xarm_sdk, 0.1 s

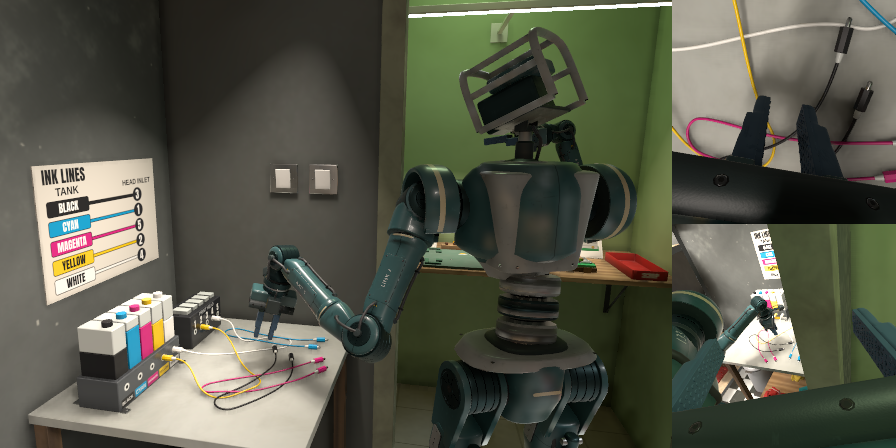R 355 -125 564, -2 99 -14, 100 2 0, 110. L 206 572 86, 12 25 -96, -1 -97 -25, 24. Base. Camera -905 600 570, 97 -18 -18, -19 -98 1
right.set_servo_cartesian([355.0, -124.8, 563.9, 179.6, -81.7, 91.6])
right.set_gripper_position(850)
left.set_servo_cartesian([205.5, 572.3, 85.6, -165.3, -6.3, -2.3])
left.set_gripper_position(189)
base.move(0.0, 0.0, 0.0)

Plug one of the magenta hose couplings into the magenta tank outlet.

right.set_servo_cartesian([354.8, -124.7, 564.1, 179.6, -81.7, 91.7])
left.set_servo_cartesian([208.5, 544.0, 85.7, -166.2, -3.4, -17.7])
base.move(0.0, -0.1, 0.0)
